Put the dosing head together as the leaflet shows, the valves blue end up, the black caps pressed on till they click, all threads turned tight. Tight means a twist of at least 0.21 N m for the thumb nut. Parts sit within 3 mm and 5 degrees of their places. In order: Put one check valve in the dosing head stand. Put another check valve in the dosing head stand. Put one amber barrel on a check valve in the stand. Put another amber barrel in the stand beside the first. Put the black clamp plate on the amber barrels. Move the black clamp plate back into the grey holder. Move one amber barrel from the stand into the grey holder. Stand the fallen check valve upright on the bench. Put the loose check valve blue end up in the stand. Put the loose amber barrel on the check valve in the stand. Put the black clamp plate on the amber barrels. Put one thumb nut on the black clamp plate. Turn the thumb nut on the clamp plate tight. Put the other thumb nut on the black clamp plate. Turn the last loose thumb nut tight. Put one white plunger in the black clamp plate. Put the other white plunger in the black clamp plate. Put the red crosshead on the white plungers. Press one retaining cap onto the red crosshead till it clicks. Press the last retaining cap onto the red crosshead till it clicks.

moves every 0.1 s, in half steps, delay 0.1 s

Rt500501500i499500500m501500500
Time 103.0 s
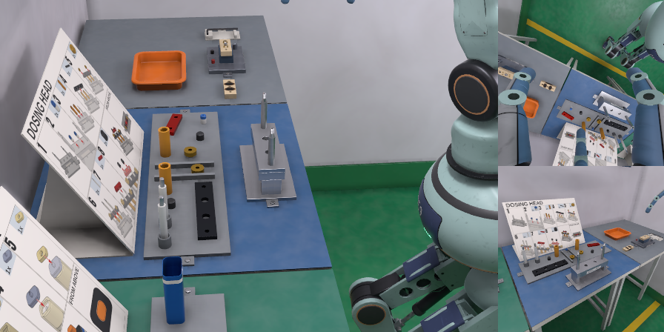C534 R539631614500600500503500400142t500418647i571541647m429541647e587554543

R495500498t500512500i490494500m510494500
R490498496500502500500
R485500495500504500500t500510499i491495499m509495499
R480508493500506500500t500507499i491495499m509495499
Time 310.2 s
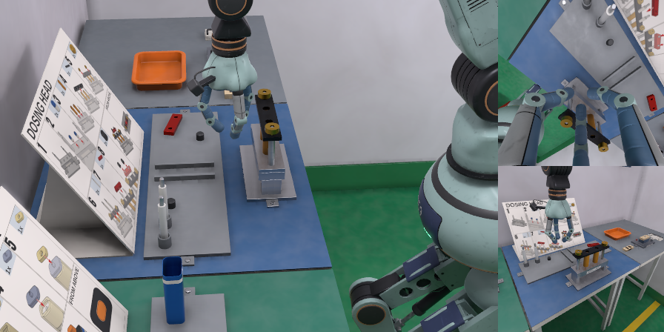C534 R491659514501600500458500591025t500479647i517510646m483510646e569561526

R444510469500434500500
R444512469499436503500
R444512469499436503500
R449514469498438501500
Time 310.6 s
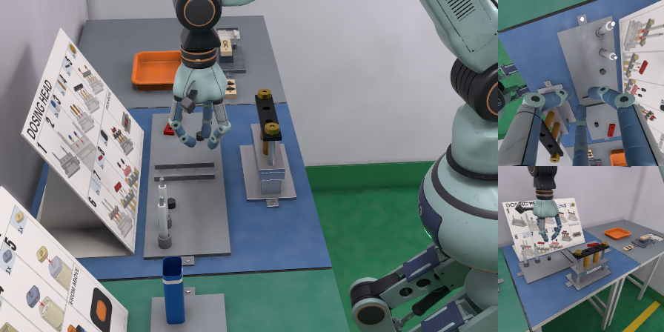C534 R479662507501600500420501559026t500478647i518511647m482510647e558568522

R446516468498436501500
R447520472499438503500
R455522475501444502500
R468522480500454500500
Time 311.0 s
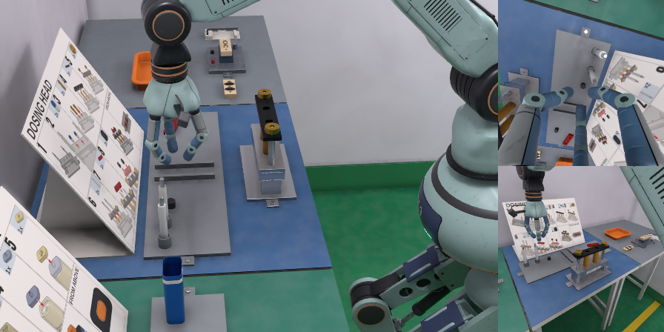C534 R467665501501600500401501516026t500478647i518511647m482510647e548577518

R480522487500466500500
R490514496499482503500
R497504499499494503500
hold
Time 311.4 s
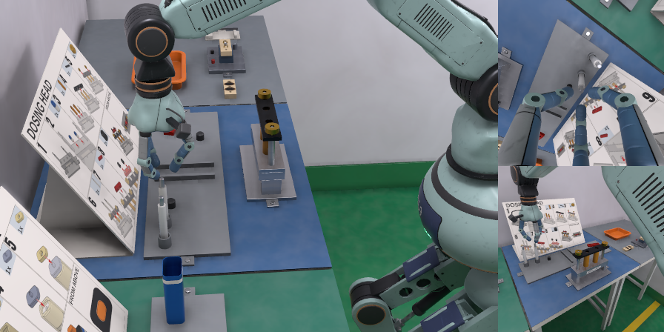C534 R462669498501600500401501489026t500478647i518511647m482510647e543583516

hold
R500512500
R500526500
R500538500
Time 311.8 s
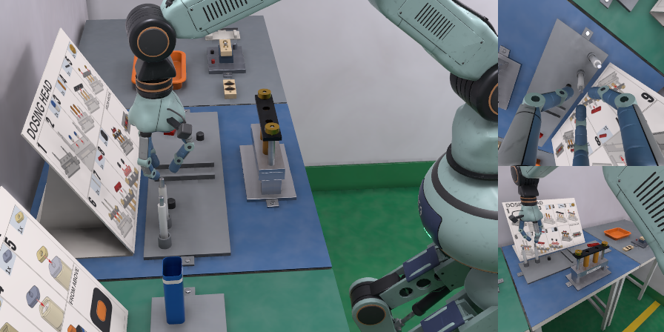C534 R462670498500600500401500489026t500478647i518511647m482510647e543583516

R500542500
R500536500502500499500
R500528500
R499520498500500500500
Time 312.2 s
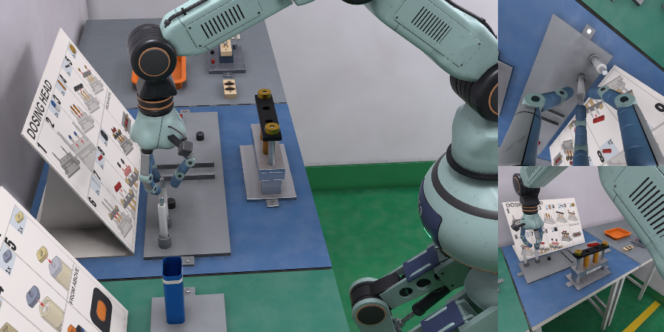C534 R462678498501600500401501489026t500478647i518511647m482510647e541585516

R500514500
hold
hold
Rt500506500i496497500m504497500
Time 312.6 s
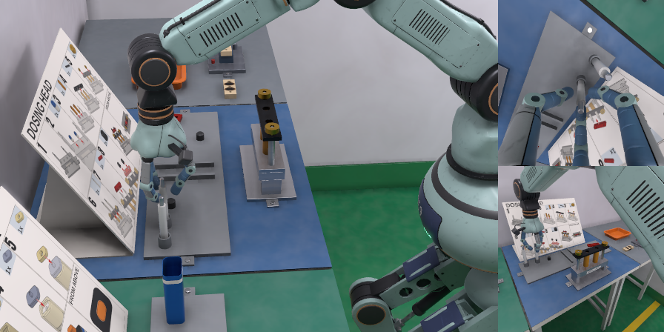C534 R462682498501600500401501489026t500478647i518511647m482510647e540586516

hold
Rt500506500i495497500m505497500
Rt500506500i495498500m505498500
Rt500505500i495498500m505498500
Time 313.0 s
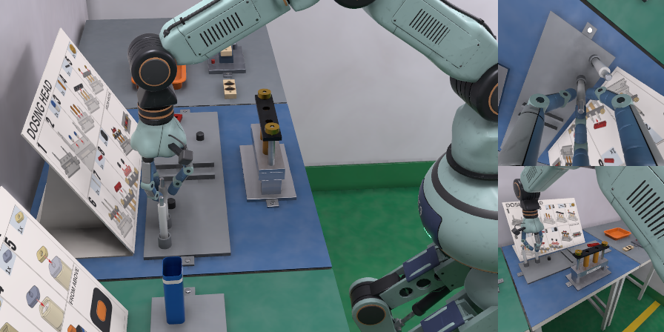C534 R462682498501600500401501489016t500484647i515508647m486508647e540586516

Rt500506500i495497500m505497500
Rt500503498i496498498m504497498
Rt500506496i491495494m509494494
Rt500510494i487492491m514492491
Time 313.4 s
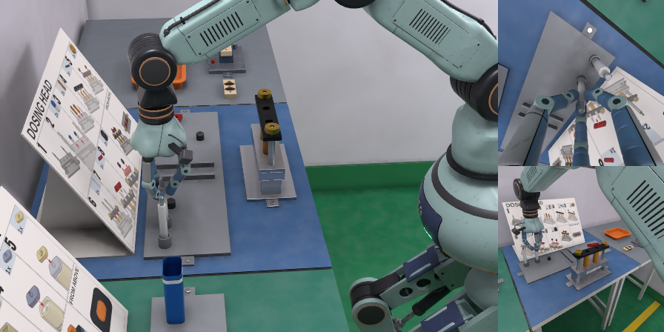C534 R462682498501600500401501489010t500488648i512507648m488507648e540586516

Rt500511494i486492491m514492491
Ri487493492
hold
hold
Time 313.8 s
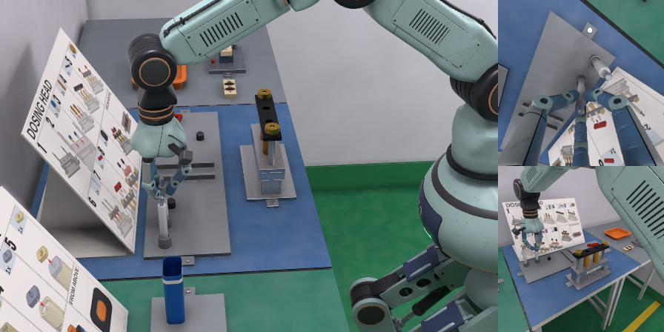C534 R462682498501600500401501489009t500488646i511506646m489506647e540586516

R500482500
R503462501
R509446505500492500500
R519436514500484500500
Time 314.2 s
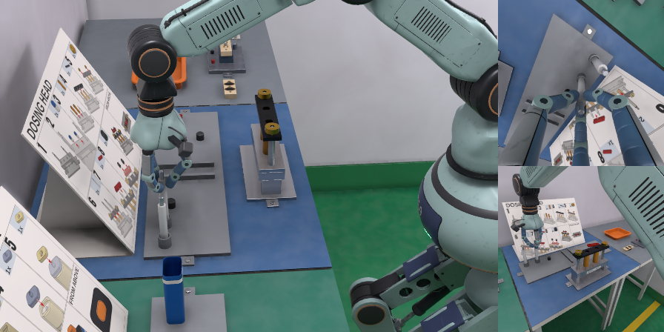C534 R462676498501600500401501488009t500488646i511506646m489506647e541585516

R538434530500476500500
R556436547500468500500
R565442554500466500500
R567448555500466500500
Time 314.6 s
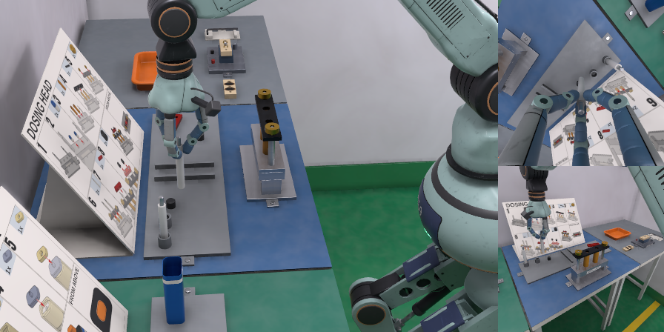C534 R472662505500600500405500468009t500488646i511506646m489506647e551574520

R570454556502466499500
R572458559502466499500
R574458561501466497500
R574462561501466497500
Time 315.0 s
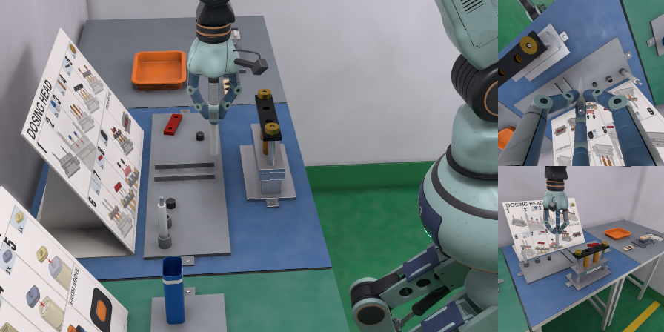C534 R487652518499600500416499445009t500488646i511506646m489506647e568562526

R575466562502466499500
R574470561502466499500
R567478553502470499500
R555486545502476499500
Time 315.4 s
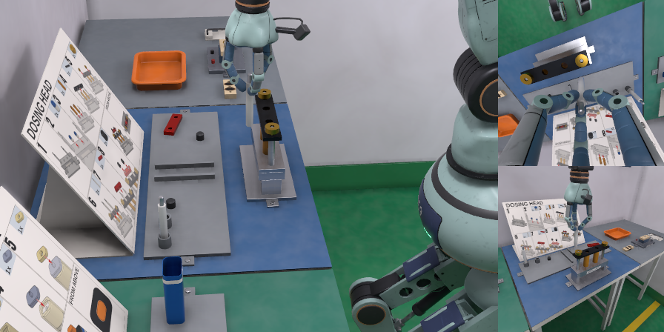C534 R503645531499600500433499426009t500488646i511506646m489506647e585554530

R540498534501482497500
R524508523501488497500
R511514511502492499500
R503512503
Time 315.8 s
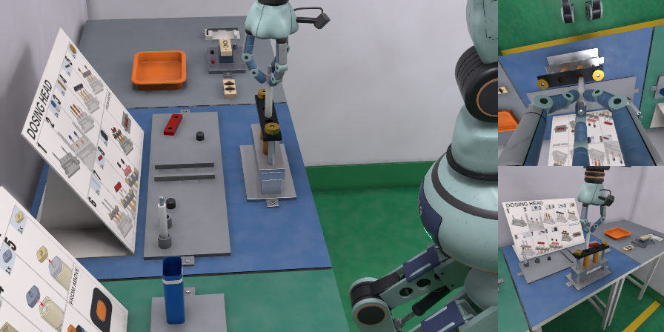C534 R511645537499600500443500418009t500488646i511506646m489506647e593552530

R502508499
hold
hold
Ri488492493
hold
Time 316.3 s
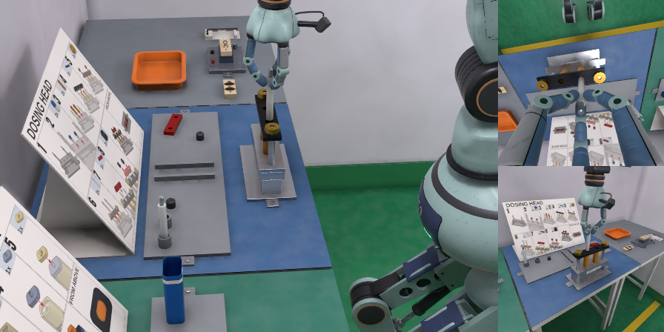C534 R511647537499600501443500417009t500488646i511506646m489506647e593552530

R499502503
R499504503499500498500
R500504500
R500504500
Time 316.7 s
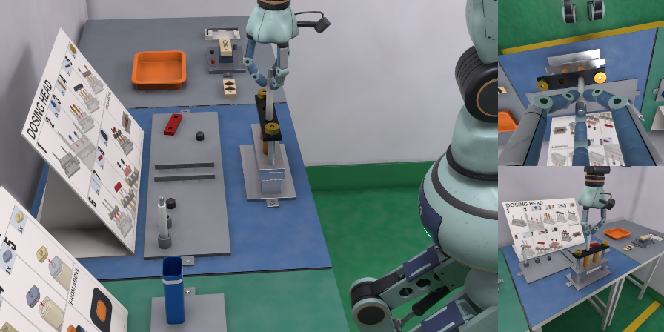C534 R511647538500600501443500418009t500488646i511506646m489506646e592552530

R500506500
R500506500
R500508500
R500512500
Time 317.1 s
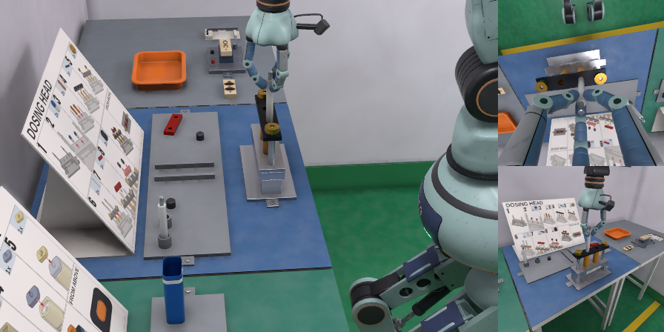C534 R511649538500600501443500418009t500488646i511506646m489506646e591552530

R500514500
R500518500
R500526500
R500532500
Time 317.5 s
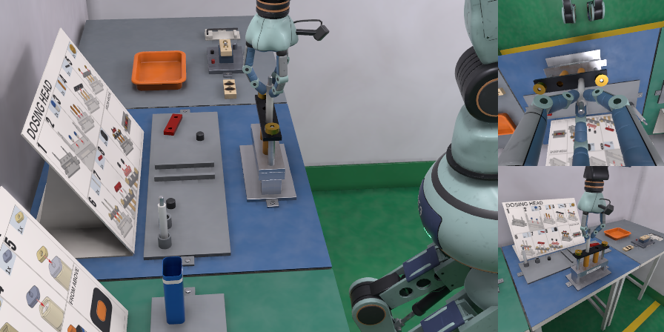C534 R511652538500600501443500418009t500488646i511506646m489506646e590552530

R500534500
R500532500
R500526500
R500522500
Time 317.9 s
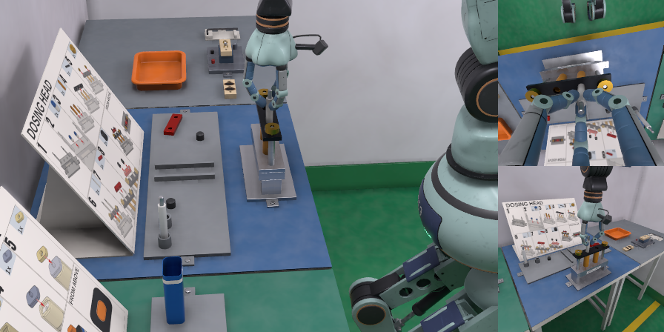C534 R511659538500600501443500418009t500488646i511506646m489506646e587553530

R500516500
R500510500
R500504500
hold
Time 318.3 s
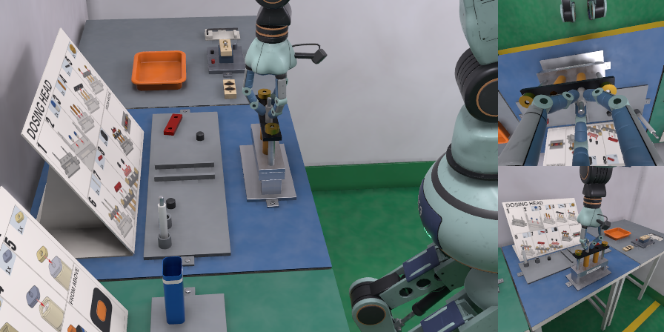C534 R511663538500600501443500417008t500488646i511506646m489506646e585554531

R500502500
hold
Rt500508496i491495495m511494494
Rt500503499i497498498m504498498
Rt500499500i501500500m499500500
Rt500497500i503501500m497501500
Rt500495500i504502500m496502500
Rt500492500i506504500m494504500
Rt500494500i504503500m496503500
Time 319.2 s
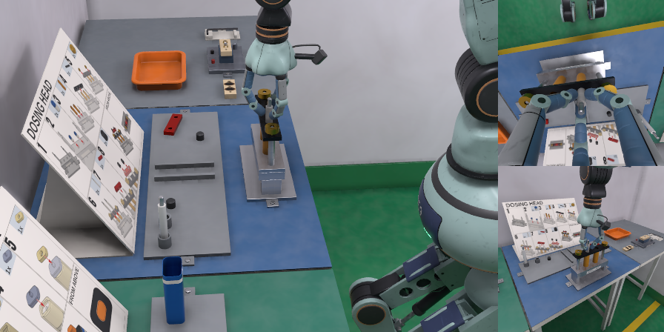C534 R511663538500600501443500417015t500485646i514507646m486507647e585554531

Rt500497500
hold
hold
R500476500
R499450498t500499500i501501500m499500500
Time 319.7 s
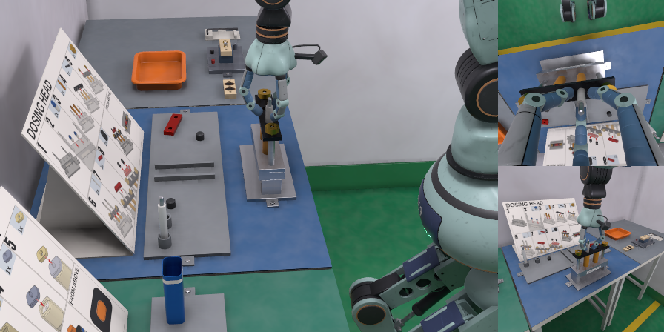C534 R511663538500600501443500417025t500479647i518510646m482510647e585554531

R488438486500496500500
R473436470500490500500
R450462447500484500500
R434492428500480500500
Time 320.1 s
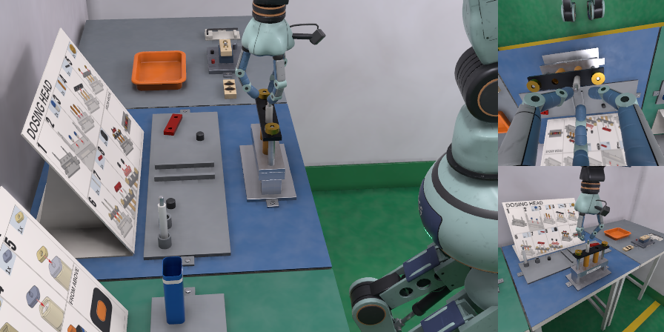C534 R508651535500600501446500416027t500478647i519511646m482510647e588553530

R428510419499478498500
R428518419497478499500
R426526420498478501500
R429528421499478503500
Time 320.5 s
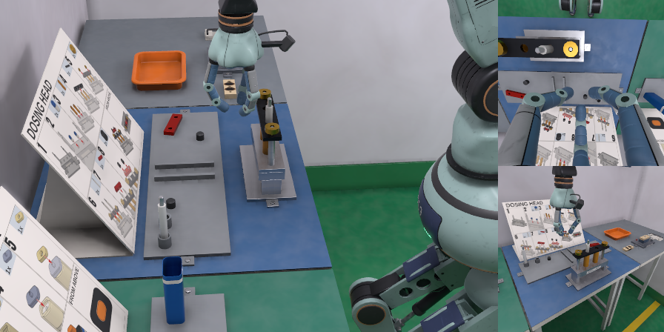C534 R493651518501600501461501408027t500478647i519511646m481510647e574558527

R429532421498478501500
R430534423498478501500
R431538425498478501500
R432542424498480501500
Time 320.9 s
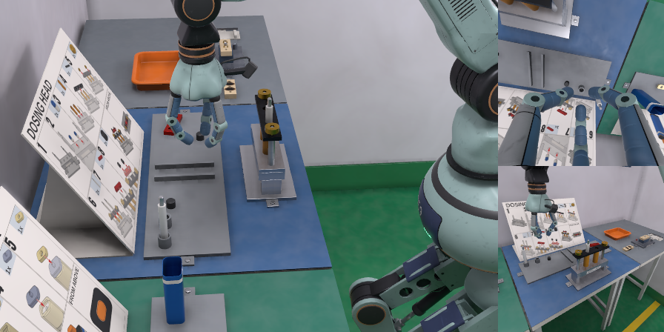C534 R478657501501600501476501403027t500478647i519511646m481510647e558568520

R444540436499482503500
R454536452499484503500
R470532469498490501500
R482526482498494501500
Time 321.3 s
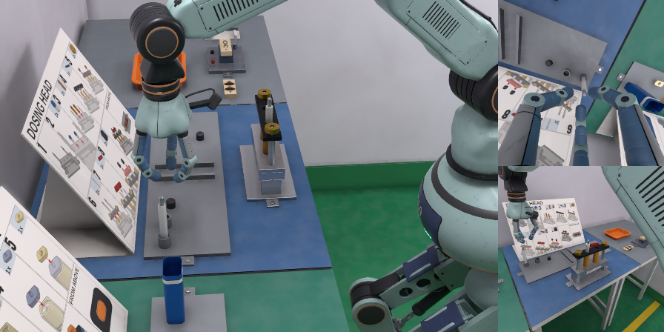C534 R465666486501600501490501400027t500478647i519511646m481510647e545582512

R492514490499496503500
hold
R500500500
hold
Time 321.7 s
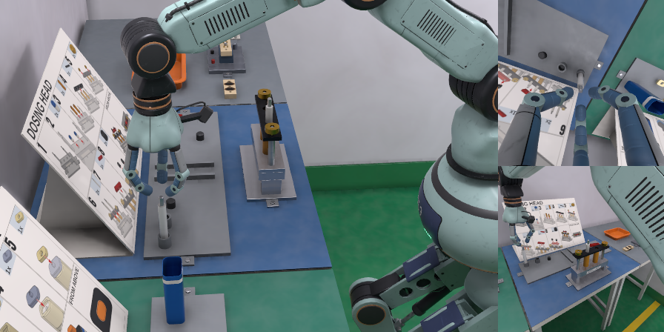C534 R463669484501600500494500400027t500478647i519511646m481510647e543585510

R501502502
R501512502
R501524502
R501536502
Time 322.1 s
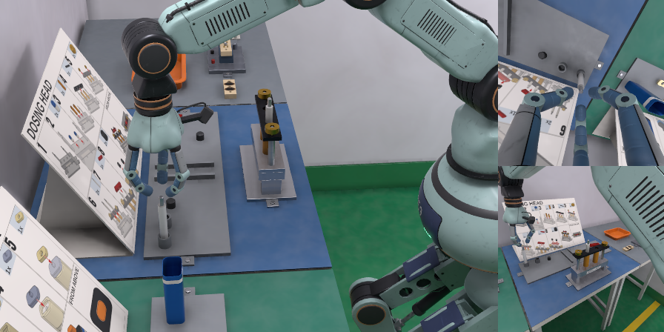C534 R463670484500600500494500400027t500478647i519511646m481510647e543585510

R501542502502500499500
R500536500
R502528499
R500518500
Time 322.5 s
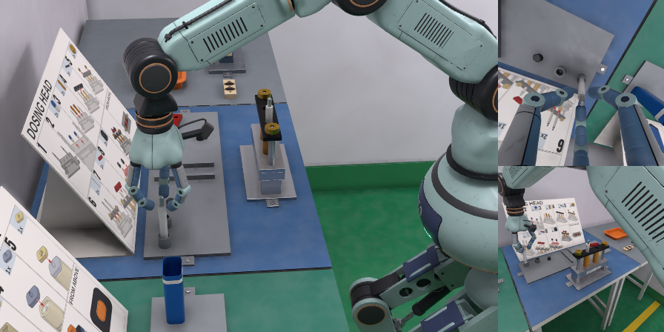C534 R463679484501600501494501400027t500478647i519511646m481510647e541588510

R500512500
R500508500
hold
hold
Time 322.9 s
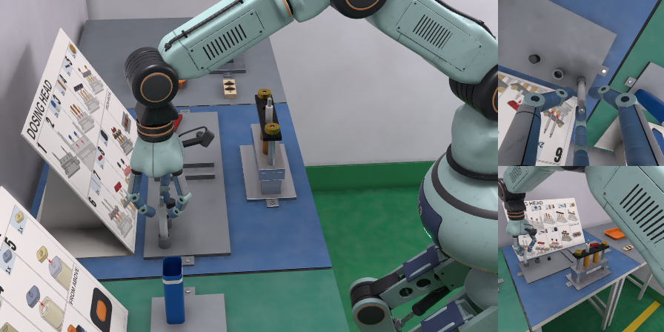C534 R463682484501600501494501400027t500478647i519511646m481510647e540588509

Rt500505500i496498500m505498500
hold
Rt500505500i496498500m505498500
Rt500505500i496497500m505497500
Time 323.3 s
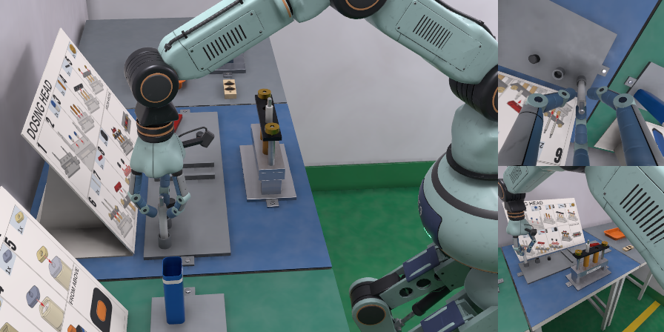C534 R463682484501600501494501400019t500483647i516509646m485509647e540588509

Rt500505500i496497500m505497500
Rt500505500i496497500m505497500
Ri498499500m501499500
Rt500504498i495497497m506496497
Rt500508496i489494494m511493493
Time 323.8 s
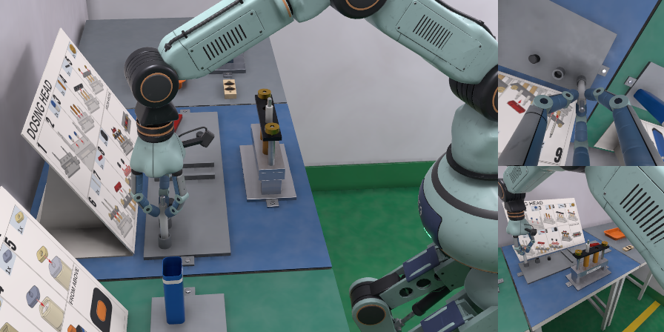C534 R463682484501600501494501400011t500487647i513507647m489507648e540588509

Rt500510494i486492491m515491490
Rt500510494m514492491
hold
Ri487493493
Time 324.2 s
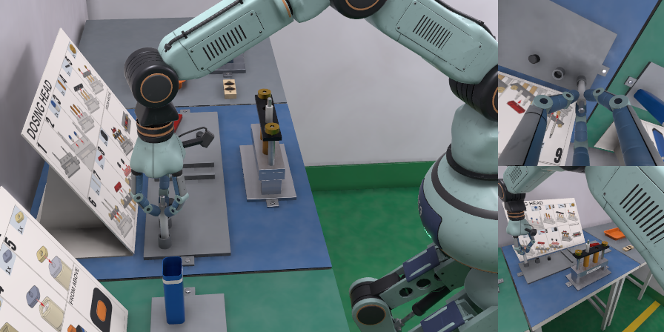C534 R463682484501600501494501400008t500488646i512507646m490506646e540588509

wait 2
R500480500
R501460502
R509444511500504500500
R519436527500510500500
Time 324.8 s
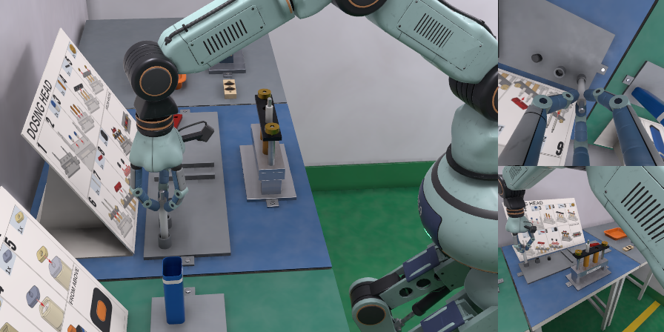C534 R463678484501600501494501400008t500488646i512507646m490506646e541587510

R534438547499514498500
R546442566499516498500
R553448578501516497500
R556454579501516497500
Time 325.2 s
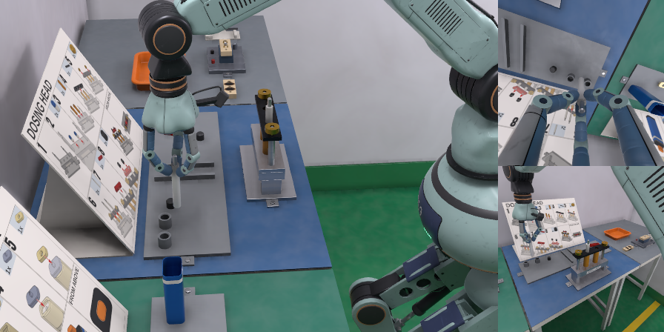C534 R470664494501600500484500401008t500488646i512507646m490506646e550576516

R556460581502516499500
R557462583502518499500
R557464583501518497500
R558466584501518497500
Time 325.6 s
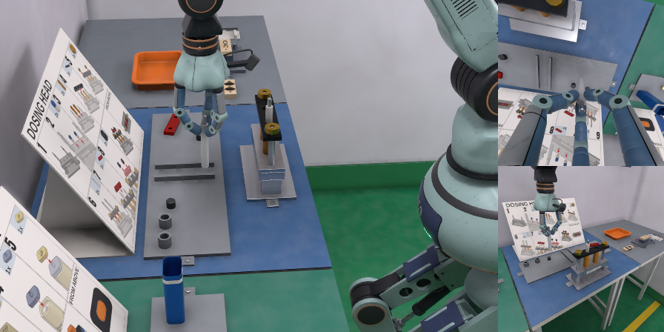C534 R482655511501600500472501404008t500488646i512507646m490506646e563564524

R557470583501516497500
R560472584501516497500
R561474585501518497500
R557476583501516497500i487492492m514494492
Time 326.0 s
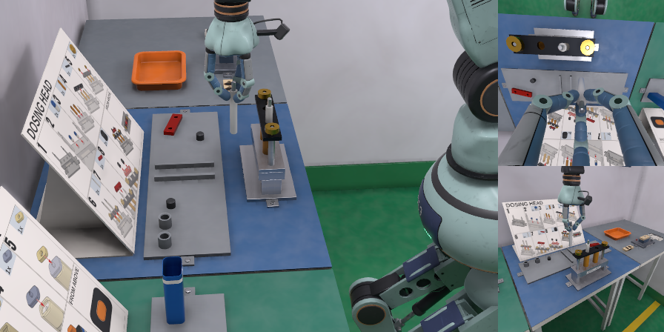C534 R495648530502600500459501409008t500488646i512507646m490506646e577557530

R552482574503514497500
R545490564503512497500
R533500549502510499500
R522508532502508499500
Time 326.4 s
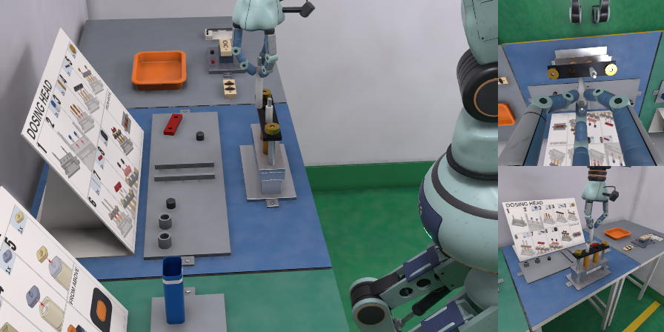C534 R507644546503600500449502414008t500488646i512506646m490506646e587553531

R510512515
R502514506
hold
hold
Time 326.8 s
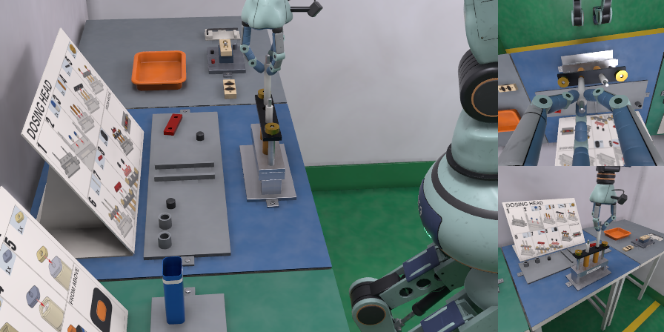C534 R510646551503600501446502416008t500488646i512506646m490506646e588553532

R500500500
hold
hold
R500502500498500501500
R500504500496500502500
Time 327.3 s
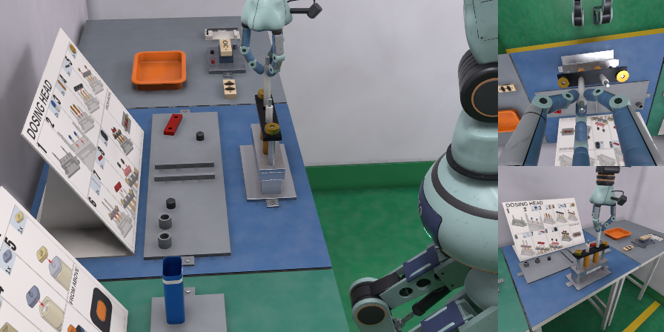C534 R510647551503600501446502416008t500488646i512506646m490506646e587553532

R501506502
hold
R500504500
R499506498
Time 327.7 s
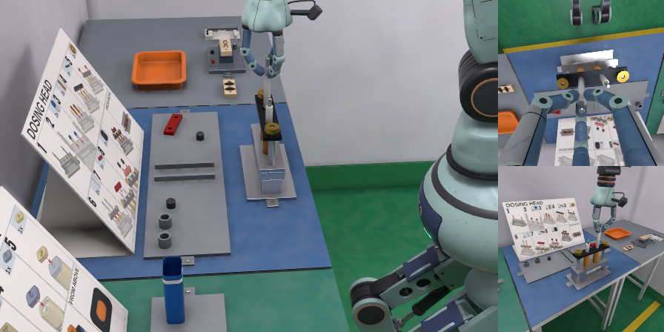C534 R510648551503600499446501416008t500488646i512506646m490506646e587553532

R500510500
R498512501
R498514501
R500518500
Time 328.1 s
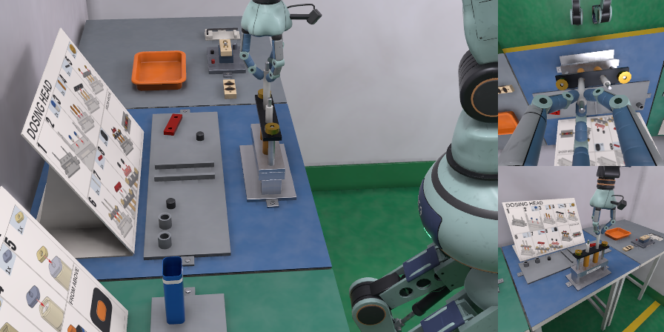C534 R510650551502600499446501416008t500488646i512506646m490506646e586553532

R502526499
R500532500
R500534500
R500534500
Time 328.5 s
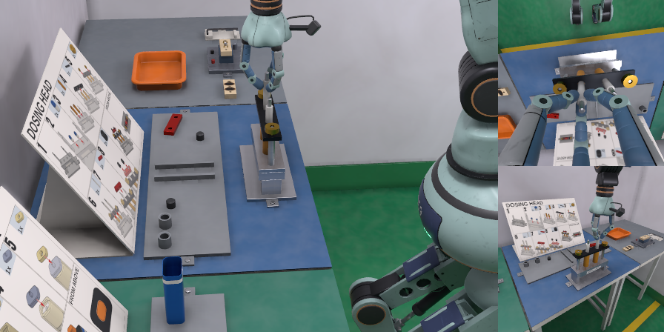C534 R510656551503600499446501416008t500488646i512506646m490506646e584554533

R500528500
R500520500
R500514500
R500510500
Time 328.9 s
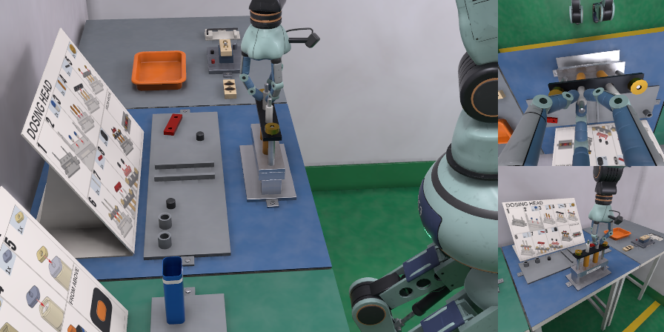C534 R510662551503600499446501416008t500488646i512506646m490506646e582555533

R500506500
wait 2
Rt500505498i493496497m507496497
Rt500501500i499500500m501500500
Rt500498500i502501500m498501500
Rt500496500i503502500m497502500
Rt500493500i505503500m493504500
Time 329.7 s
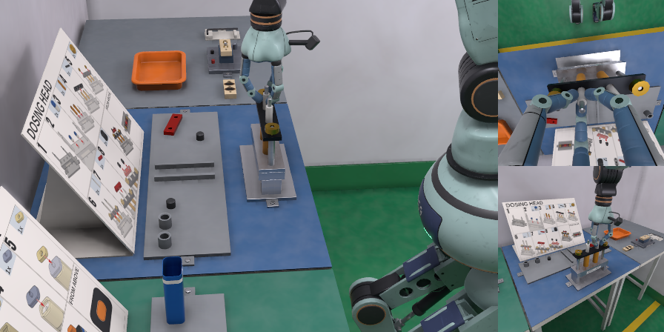C534 R510663551502600499446501416012t500486646i514508647m489507647e581555533

Rt500493500i505503500m493504500
Rt500496500i502502500m496502500
hold
hold
hold
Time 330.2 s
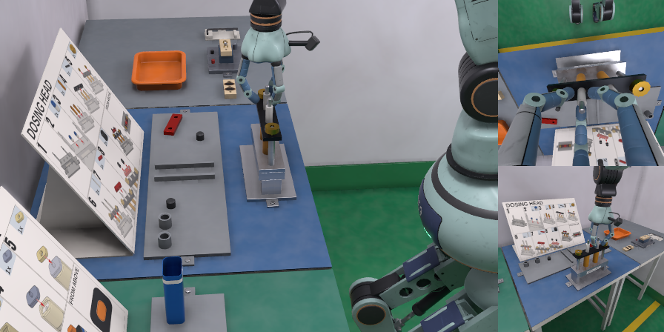C534 R510663551503600499446501416025t500480646i518510646m483510647e581555533

R500478500
R498456501500502500500t500494500i505503500m494503500
R490444508500508500500t500488500i511506500m489506500
R474446517500516500500i510505500
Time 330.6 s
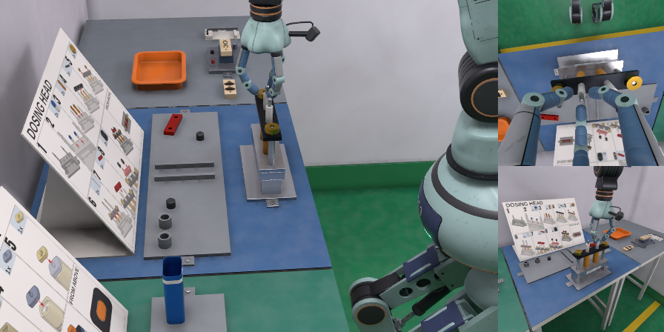C534 R510657551502600499445501416031t500476646i520512646m480512647e583555533

R451480533500528500500
R433520547500538500500
R425542554502542499500
R425550554503542501500
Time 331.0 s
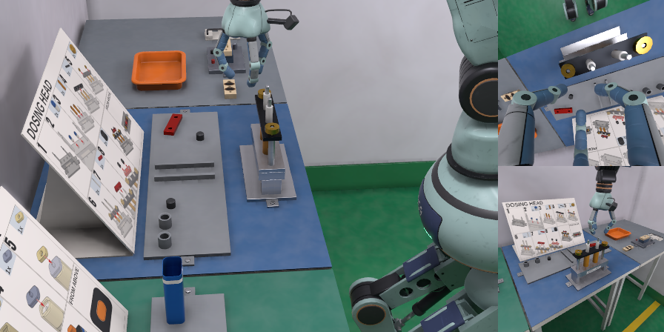C534 R498655559502600499427501431049t500468646i528516646m472516647e576558536

R430552550503542501500
R432554549501542502500
R432558549502542504500
R433560549503542503500
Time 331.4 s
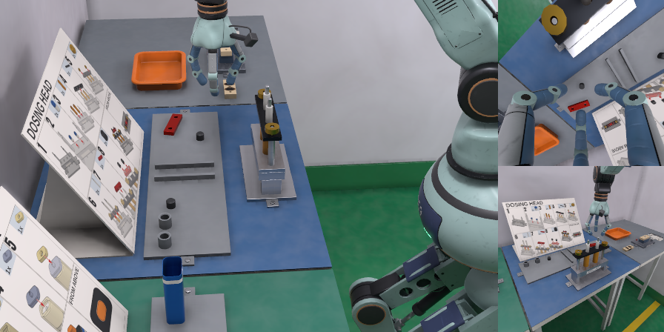C534 R482666570502600499409502458049t500468646i528516646m472516647e558568543

R434560546503542501500
R433564547501544502500
R434564546502542504500
R438564544503540503500
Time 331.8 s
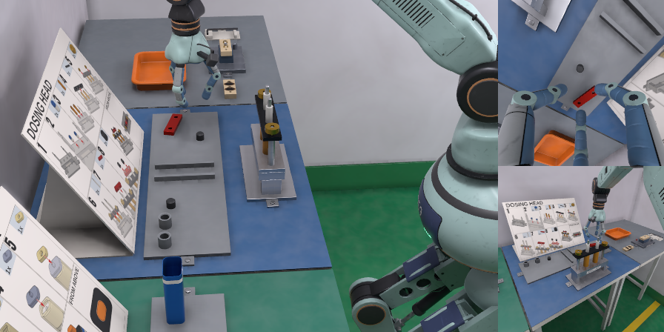C534 R468680581502600499401502489049t500468646i528516646m472516647e544584550

R450558536503534503500
R463548526502528504500
R477536518501520502500
R485528510501512502500
